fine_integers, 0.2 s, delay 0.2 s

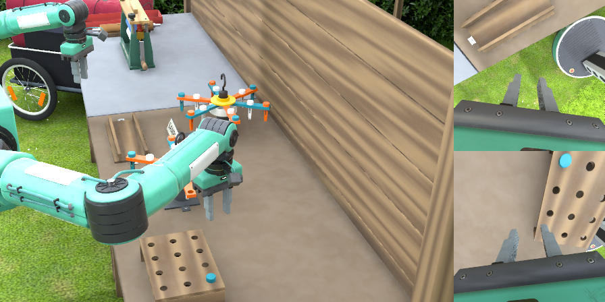R 537 -406 169, 2 1 -100, -99 -12 -2, 38. L 438 342 256, 1 -1 -100, -77 -64 0, 28. Base. Camera -44 -1518 1038, 42 77 -49, 88 -47 1
53692,-40572,16864,-23369,20750,-132,3793,43817,34228,25585,28439,-13270,151,2775,0,0,0

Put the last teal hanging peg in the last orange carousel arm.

47222,-49652,14405,-20161,23928,-180,3793,43778,34188,25613,28441,-13270,144,2775,-5,6,2
